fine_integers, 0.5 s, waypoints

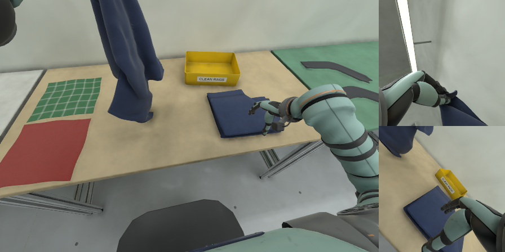R 366 -315 144, 1 3 -100, 100 3 1, 78, tips 13 -6 104, 18 84 106, 3 85 105. L 607 64 623, 64 64 -42, -30 -30 -91, 0, tips 13 -33 106, 18 -43 106, 3 -41 106. Base. Head -12 49. Camera 121 -18 534, 57 -13 -81, -20 -98 2
36638,-31535,14445,-21768,-22444,-447,7751,1277,-579,10440,1774,8359,10551,341,8505,10529,60688,6437,62276,-18841,7805,-4999,0,1277,-3340,10553,1794,-4319,10583,279,-4093,10598,0,0,0,-2012,8482

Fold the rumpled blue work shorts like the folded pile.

39992,-30055,17832,-18829,-24088,-3159,4806,1282,730,10463,1773,7075,10563,343,7093,10534,60669,6427,62323,-18841,7807,-4992,0,1786,-7014,8493,1510,-1807,9179,470,-2864,9845,-4,-27,-2,-2014,8482
